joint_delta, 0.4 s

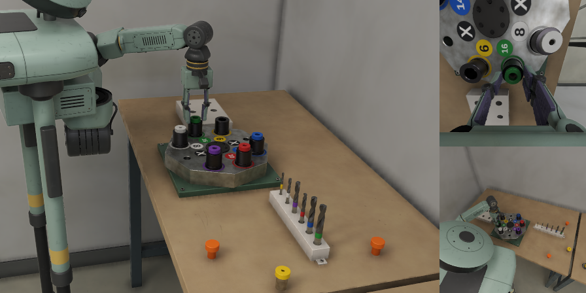R joints -79 106 65 120 63 103 53, 581 97 127, 0 0 -100, -98 19 0, 41. Torso joints 608. Base. Camera -100 -1281 787, 44 78 -44, 88 -46 5

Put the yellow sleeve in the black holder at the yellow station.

R522528474491464507470504
